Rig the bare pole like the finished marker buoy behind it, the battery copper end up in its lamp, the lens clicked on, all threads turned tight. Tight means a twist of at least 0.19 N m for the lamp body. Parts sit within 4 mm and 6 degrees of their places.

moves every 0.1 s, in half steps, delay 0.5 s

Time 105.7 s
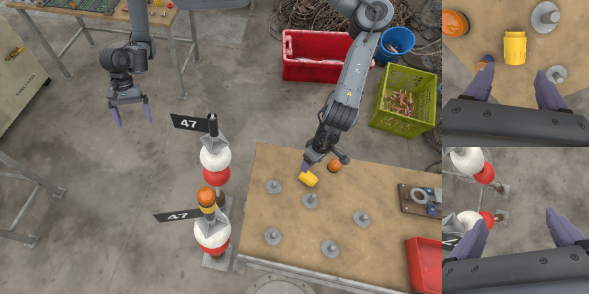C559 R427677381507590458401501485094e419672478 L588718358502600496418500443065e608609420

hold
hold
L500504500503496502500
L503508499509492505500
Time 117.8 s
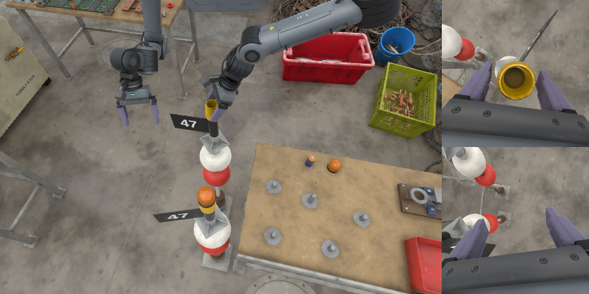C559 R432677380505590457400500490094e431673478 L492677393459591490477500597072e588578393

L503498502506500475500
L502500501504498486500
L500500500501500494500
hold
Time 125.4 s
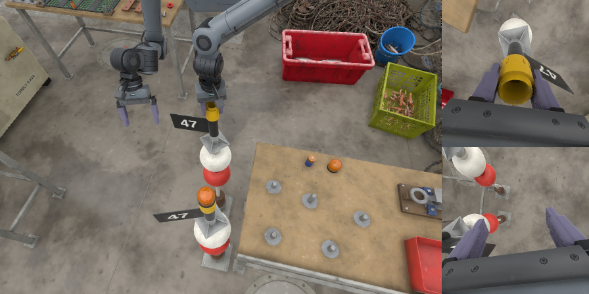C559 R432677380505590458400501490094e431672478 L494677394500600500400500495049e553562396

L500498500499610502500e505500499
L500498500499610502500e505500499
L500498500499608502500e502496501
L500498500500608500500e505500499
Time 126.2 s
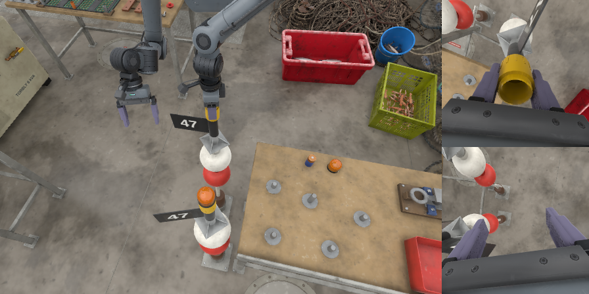C559 R432677380505590458400501490094e431673478 L494677394500600500505500600049e550558398

L500496500500608500500
L500496500500602500500
L500496500500564500500
L502498501500522500500
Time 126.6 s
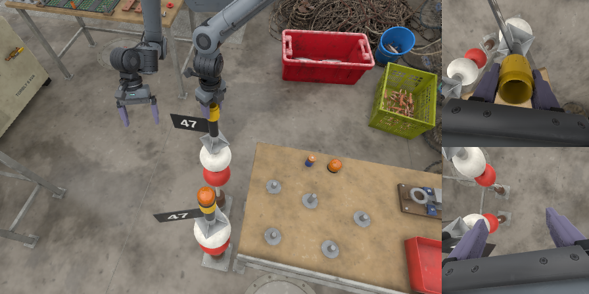C559 R432677380505590457400501490094e431672478 L494678394500600500577500563049e550558398

hold
hold
hold
hold
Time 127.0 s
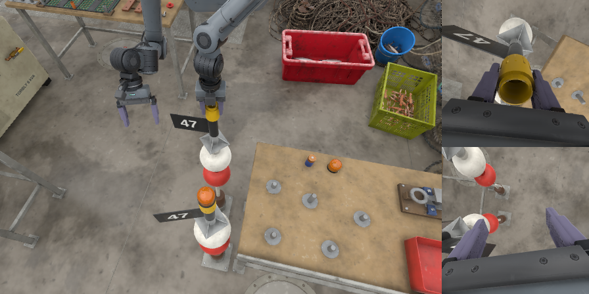C559 R433677380505590458400501490094e431672478 L493677394500600500599500488057e545552401

L500500500500454500500
L500500500500408500500
L500500500502392501500
L500500500502392501500
L500500500500392500500
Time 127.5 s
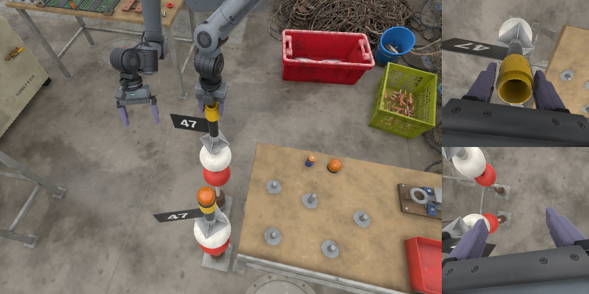C559 R433677380505590458400501490094e431672478 L494677394500600500598500478059e545551402

L500500500500392500500e517524487
L498500499500392500500
L498500499500392500500
L500502500501390498500
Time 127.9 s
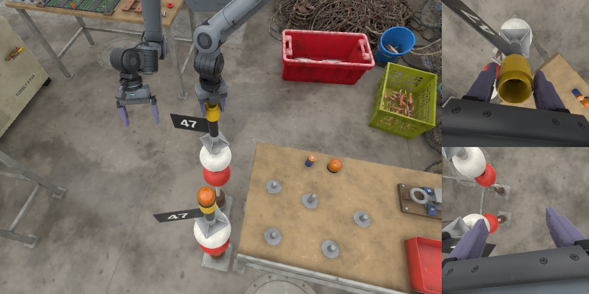C559 R432677380505590458400501490094e431672478 L494677394500600500591500542059e549556399

L502500501500390500500
L500500500500392500500
L500500500500392500500
L500500500500392500500e511526493
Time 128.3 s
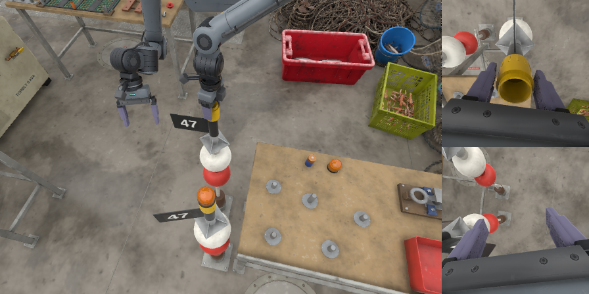C559 R433677380505590458400501490094e431672478 L494677394500600500531500595059e553562395

L500500500500392500500
L500500500500392500500
L500500500500392500500
L500500500500392500500e504514498
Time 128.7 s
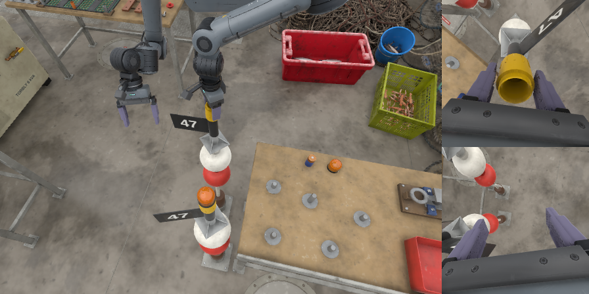C559 R433677380505590458400501490094e431672478 L494677394500600500450500587059e558570393

L500502500500392500500e497498501
L500500500500392500500e500500500
L500500500503392499500e500498500
L500500500502392501500
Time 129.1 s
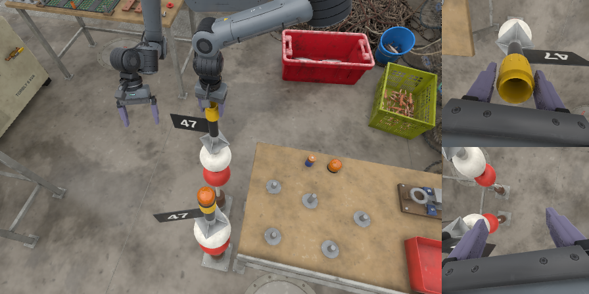C559 R432677380505590458400501490094e431672478 L494677394500600500402500522059e560576391

L500500500500392500500e500500500
L500500500500392500500e497498501
L500498500500390500485e493488503
L500500500500390500500
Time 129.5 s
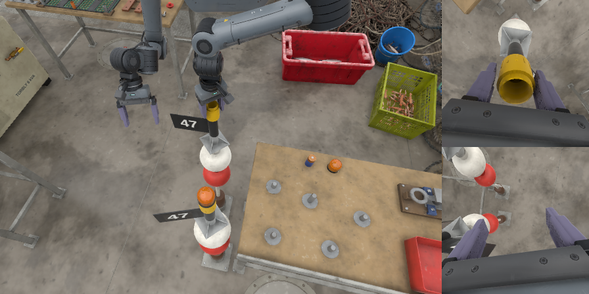C559 R432677380505590458400501490094e431672478 L494677394500600500418500443059e561579391

L500500500500400500500e500504500
L500500500502438501500
hold
L500500500500496500500
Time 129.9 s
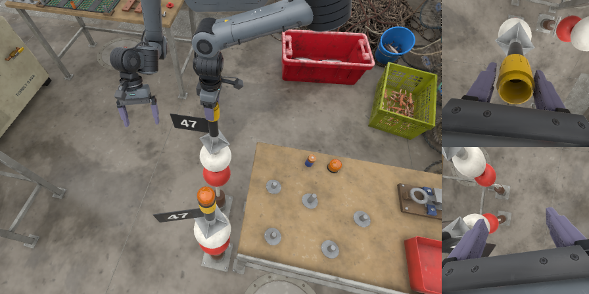C559 R432677380505590458400501490094e432672478 L494677394500600500486500401059e561579391

hold
hold
hold
L500500500500548500500
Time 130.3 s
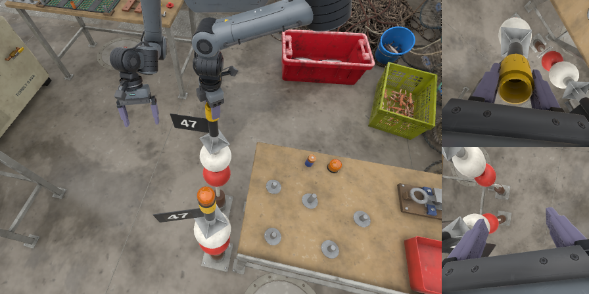C559 R432677380505590458400501490094e431673477 L494677394499600500544500410049e561579391

L500500500500594500500e487468506
L500500500500608500500
L500500500498608499500
L500500500498610499500
L500500500498610499500e485466510
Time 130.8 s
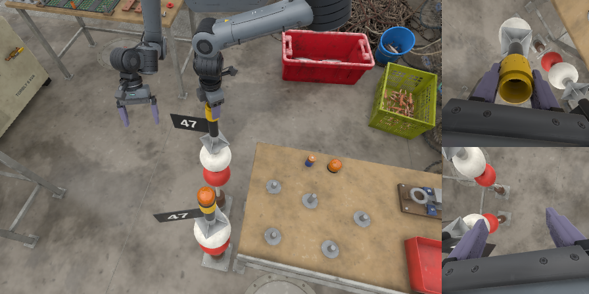C559 R432677380505590458400501490094e431673477 L494677394500600500544500410049e561579391

L500500500498610499500
L500500500498608499500e481466512
L500500500499608502500
L500500500499610502500e482466515
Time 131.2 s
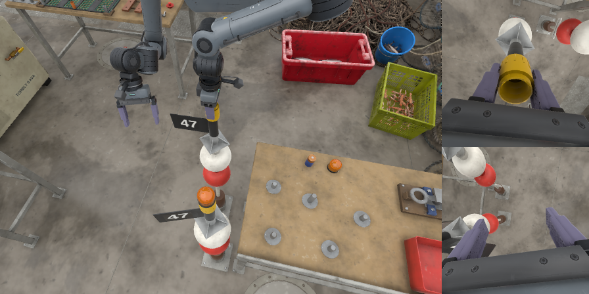C559 R433677380505590458400501490094e431673478 L494677394500600500470500405049e559573392

L500500500499610502500
L500498500499610502500
L500498500499610502500e489480510
L500498500499608502500e494488506
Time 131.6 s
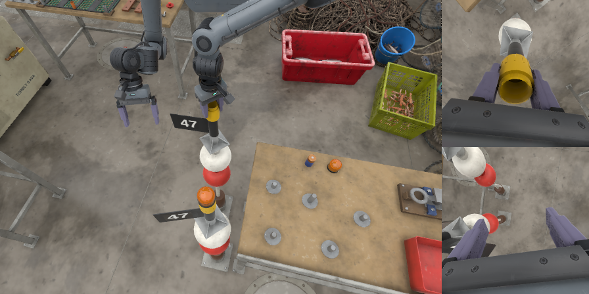C559 R433677380505590457400501490094e431672478 L494677394500600500409500458049e555566394

L500498500499608502500e502498501
L500498500499608502500e502498501
L500498500500610500500e503500499
L500498500500610500500e504502498
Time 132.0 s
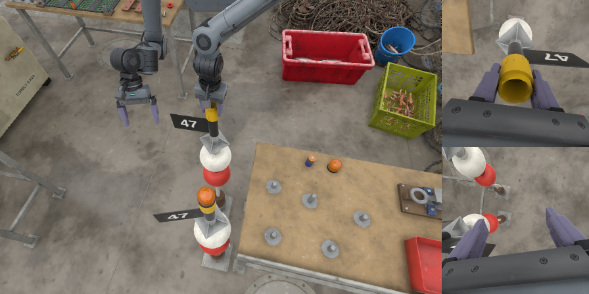C559 R432677380505590458400501490094e431673478 L494677394500600500408500540049e551559397

L500498500500610500500e502496501
L500498500500608500500e503498499
L500498500500608500500e503498499
L500498500500610500500e500500500
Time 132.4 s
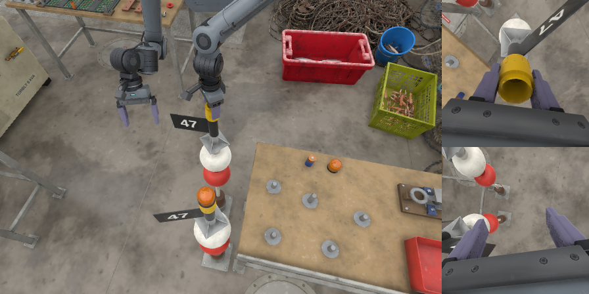C559 R432677380505590458400501490094e431673478 L494677394500600500467500594049e550557398

L500498500500610500500
L500498500500610500510
L500498500500610500500
L500498500500602500500
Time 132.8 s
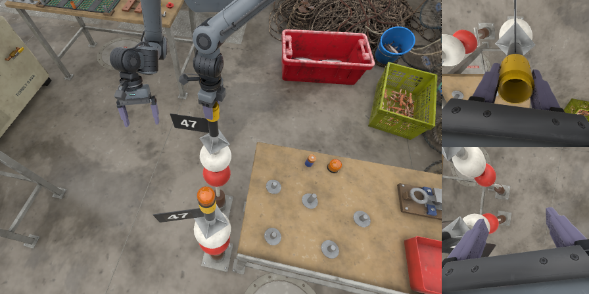C559 R432677380505590458400501490094e431672478 L494677394500600500548500588049e550558398

L500498500500564500500
hold
hold
hold
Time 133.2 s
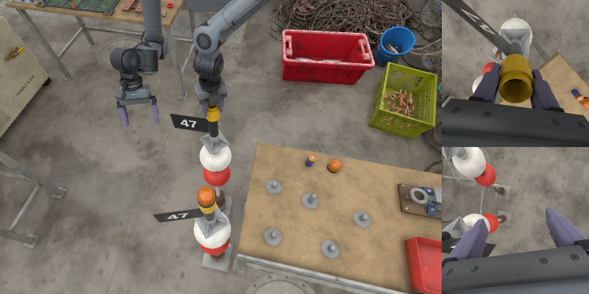C559 R433677380505590458400501490094e431672478 L494678394500600500597500524049e548555399

hold
hold
L500500500500454500500
L500500500500408500500
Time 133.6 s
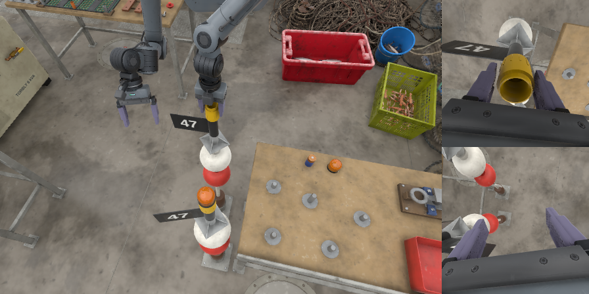C559 R432677380505590458400501490094e431672478 L494677394500600500597500475059e545552402

L500500500500392500500
L500500500500392500500
L500500500500390500500
L500500500500390500500e518528485
L500500500500392500500
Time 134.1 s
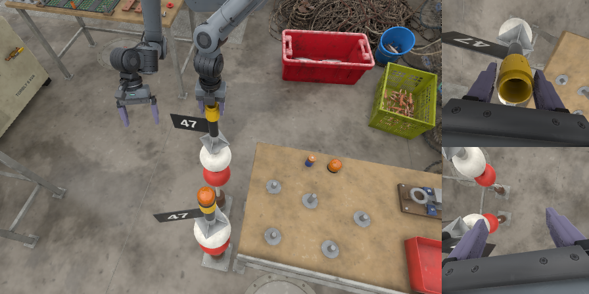C559 R432677380505590458400501490094e431672478 L494677394500600500600500499059e546553401

L500500500500392500500
L500500500500390500500
L500500500500390500500
L500500500500392500500e512528491
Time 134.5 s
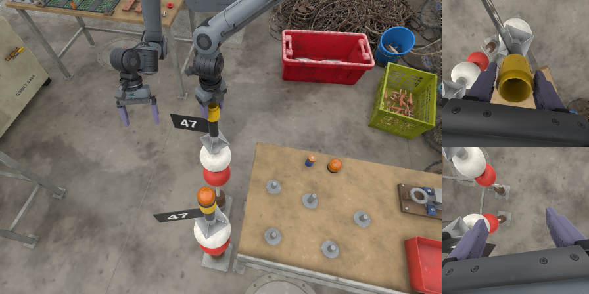C559 R433677380505590458400501490094e431672478 L494677394500600500568500573059e552560397

L500500500500392500500
L500500500500392500500
L500500500500390500500
L500500500500390500500
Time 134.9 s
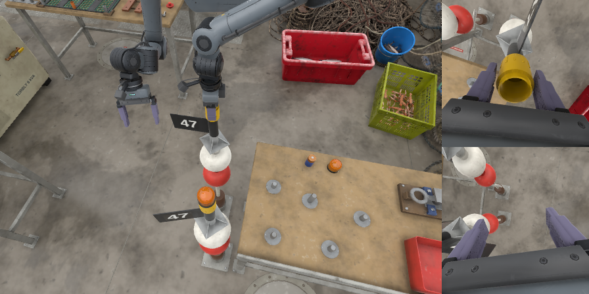C559 R433677380505590458400501490094e431672478 L494677394500600500491500600059e556567394

L500502500500392500500e510524495
L500502500500392500500e504506498
L500500500501390498500e497498501
L500500500501392498500e497504501
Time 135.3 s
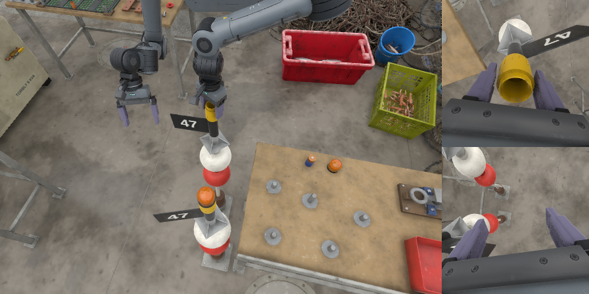C559 R433677380505590458400501490094e431672478 L494677394500600500421500561059e559573392

L500500500500392500500e500500500
L500498500500390500500e503498499
L500500500500390500500e500496500
L500500500500390500500
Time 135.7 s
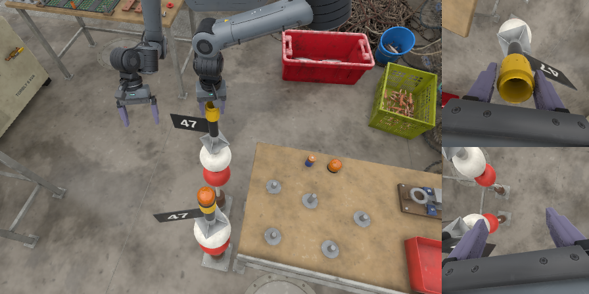C559 R433677380505590458400501490094e432672478 L494677394500600500402500482059e561578391

L500500500500392500486e500498500
L500500500500392500500e500496500
L500500500500398500500e500502500
L500500500502436501500
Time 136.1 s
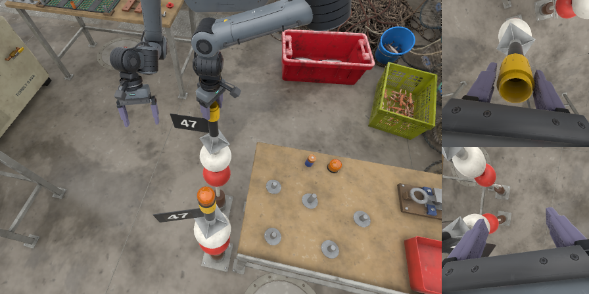C559 R433677380505590458400501490094e431672478 L494677394500600500447500415059e561578391

L500500500502478501500
hold
L500500500500500500500
L500500500500500500495
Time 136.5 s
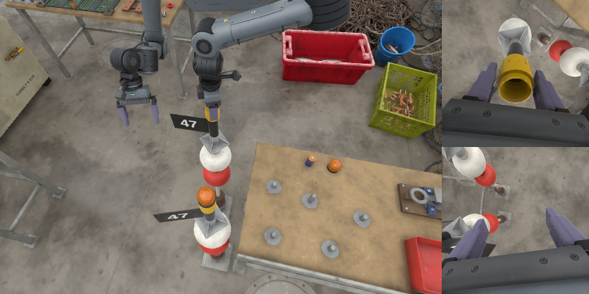C559 R432677380505590458400501490094e431672478 L494677394500600500526500403058e561579391

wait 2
L500500500500546500500e493480503
L500500500500592500500
L500500500500608500500
L500500500500610500500e489468507
L500500500500610500500
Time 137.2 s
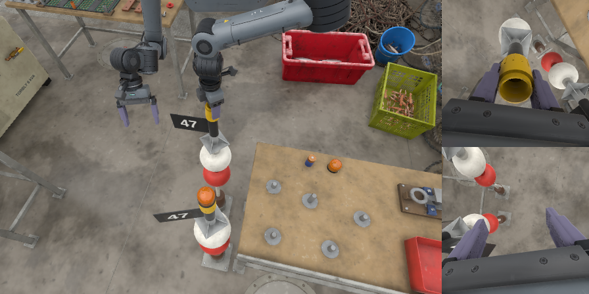C559 R432677380505590458400501490094e431672478 L494677394500600500544500410049e561579391

L500498500500610500500
L500498500500610500500e484464511
L500498500499610502500
L500498500497608501500
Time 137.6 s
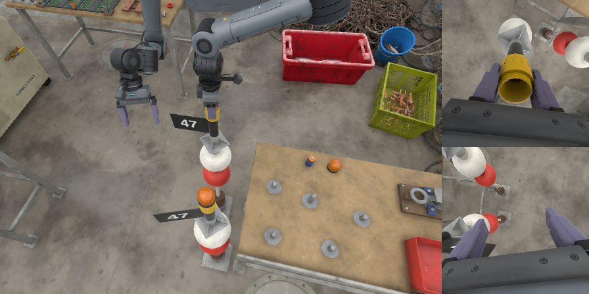C559 R433677380505590458400501490094e431672478 L494677394500600500491500400049e560575391

L500498500497608501500
L500498500499610502500e481464516
L500498500499610502500
L500498500499610502500e489478510
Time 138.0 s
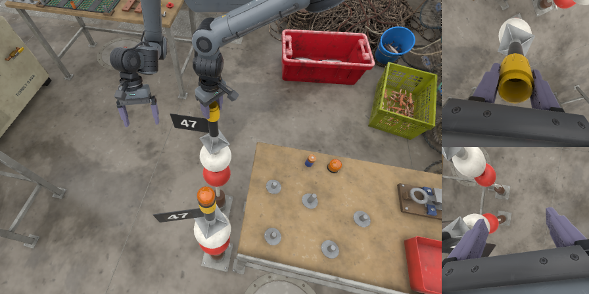C559 R433677380505590458400501490094e431673478 L494677394500600501420500440049e556568393

L500498500499608502500e494488506
L500498500499608502500e498494503
L500498500499610502500e501494503
L500498500499610502500e505500499
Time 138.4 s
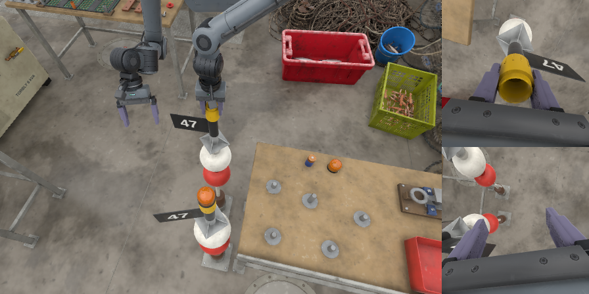C559 R433677380505590458400501490094e431673478 L494677394500600500402500519049e552561396

L500498500499610502500e503500499
L500498500499608502500e503498499
L500498500499608502500e505500499
L500498500499610502500e502498501
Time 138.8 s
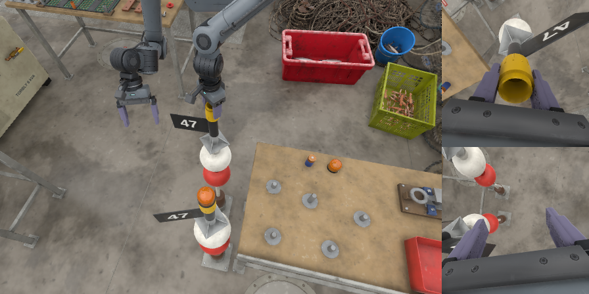C559 R432677380505590458400501490094e431672478 L494677394500600500448500586049e549557398

L500496500499610502500e505500499
L500496500499610502500
L500496500499608502510
L500496500499608502500
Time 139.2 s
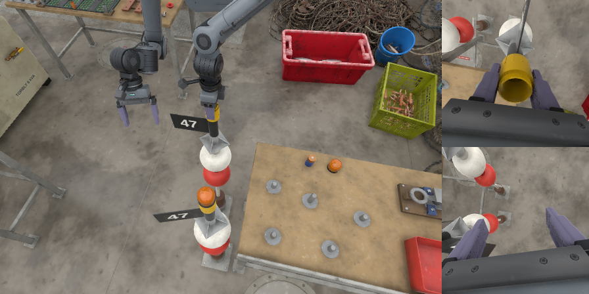C559 R432677380505590457400501490094e431672478 L494678394500600500528500596049e549557398

L500496500499602502500
L500496500500564500500
L500500500500522500500
hold
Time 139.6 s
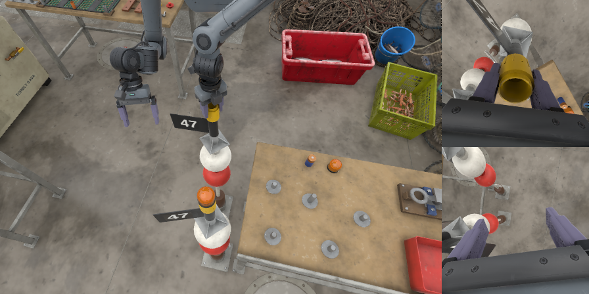C559 R433677380505590457400501490094e431672478 L494678394500600500590500543049e549557398

hold
hold
hold
L500500500500454500500
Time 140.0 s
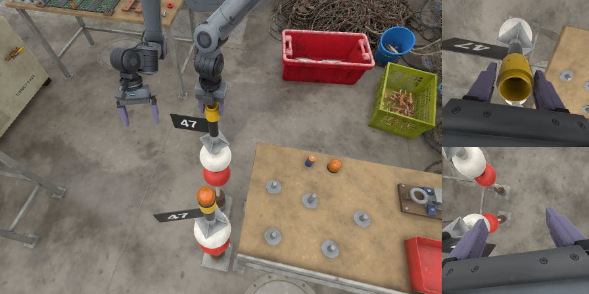C559 R433677380505590458400501490094e431672478 L494677394500600500597500476059e545551402

L500500500500408500500
L500500500500392500500
L500500500500390500500
L500500500500390500500
L500500500500390500500
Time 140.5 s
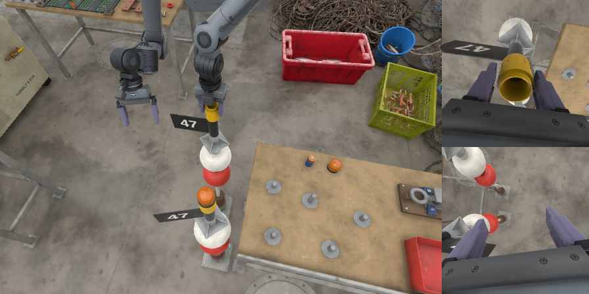C559 R433677380505590458400501490094e431672478 L494677394500600500597500475059e545551402

L500500500500392500500
L500500500500392500500
L500500500500390500500
L500500500500390500500e515526490
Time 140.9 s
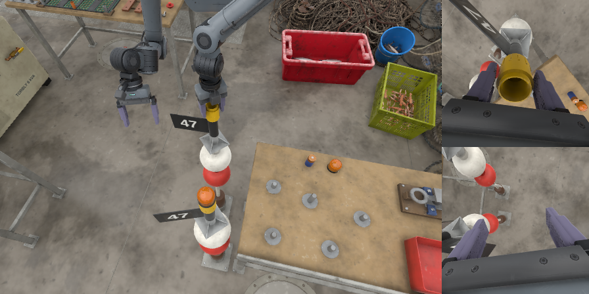C559 R433677380505590458400501490094e431672478 L494677394500600500587500548059e550558398

L500500500500390500500
L500500500500392500500
L500500500500392500500
L500502500500390500500
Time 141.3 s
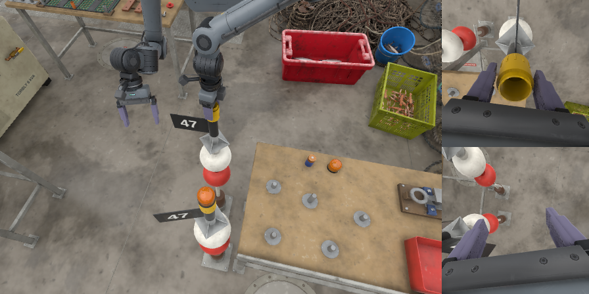C559 R433677380505590458400501490094e431672478 L494677394500600500523500597059e555565394

L500502500500390500500
L500500500500392500500e508526495
L500500500500392500500e504508498
L500500500500390500500e500498500
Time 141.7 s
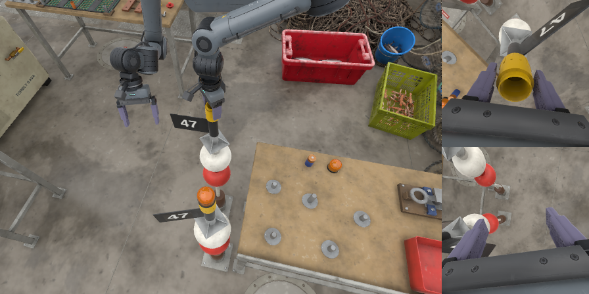C559 R432677380505590458400501490094e431673478 L494677394500600500443500582059e558572392

L500500500500390500500e496492502
L500500500500390500500e500498500
L500498500500392500500e503504499
L500500500502392501500e500500500
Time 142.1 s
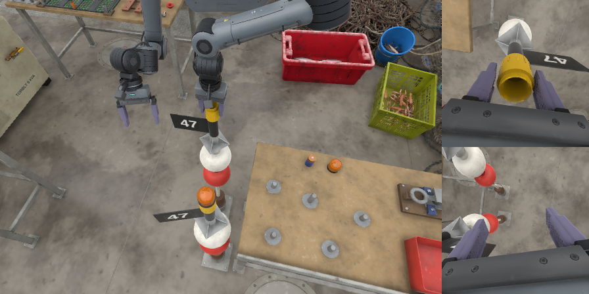C559 R432677380505590458400501490094e431672478 L494677394500600500401500513059e561579391

L500500500502390501500e500500500
L500500500500390500486e497496501
L500502500500392500500e500504500
L500500500500398500500e497496501
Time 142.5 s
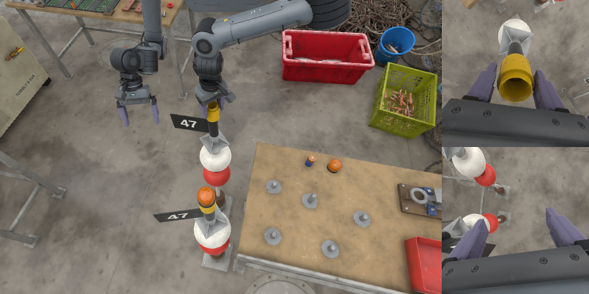C559 R432677380505590457400501490094e431672478 L494677394500600500424500435059e561578391

L500500500500436500500
Le496490502
hold
L500498500500500500494
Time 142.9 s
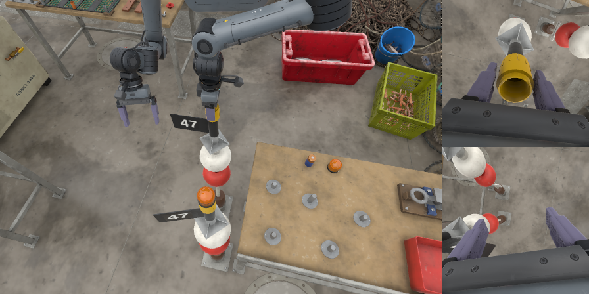C559 R433677380505590458400501490094e431672478 L494677394500600500497500400059e561578391

hold
hold
hold
hold
